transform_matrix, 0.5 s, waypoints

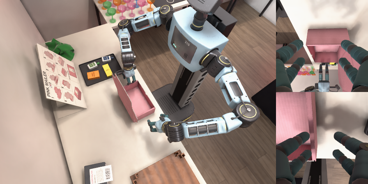R 438 -82 923, 0 0 -100, -4 -100 0, 40, tips 19 -28 131, 19 28 131, -19 28 131, -19 -28 131. L 451 270 970, -5 -57 -82, 100 -8 0, 63, tips 19 40 131, 19 -40 131, -19 -40 131, -19 41 132. Base. Camera 723 493 1886, -26 -42 -87, -86 50 2
right matrix: 0.999 -0.038 -0.002 0.438 -0.038 -0.999 -0.002 -0.082 -0.002 0.002 -1.000 0.923; gripper: 0.040; thumb: 0.019 -0.028 0.131; index: 0.019 0.028 0.131; middle: -0.019 0.028 0.131; ring: -0.019 -0.028 0.131
left matrix: 0.063 0.997 -0.045 0.451 0.816 -0.078 -0.573 0.270 -0.575 -0.001 -0.818 0.970; gripper: 0.063; thumb: 0.019 0.040 0.131; index: 0.019 -0.040 0.131; middle: -0.019 -0.040 0.131; ring: -0.019 0.041 0.132
base: 0.000 0.000 0.000

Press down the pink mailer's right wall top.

right matrix: 0.999 -0.038 -0.002 0.437 -0.038 -0.999 -0.002 -0.087 -0.002 0.002 -1.000 0.909; gripper: 0.039; ring: -0.019 -0.028 0.130
left matrix: 0.063 0.997 -0.044 0.451 0.816 -0.077 -0.572 0.271 -0.574 0.000 -0.819 0.970; gripper: 0.064; thumb: 0.019 0.041 0.131; middle: -0.019 -0.041 0.131
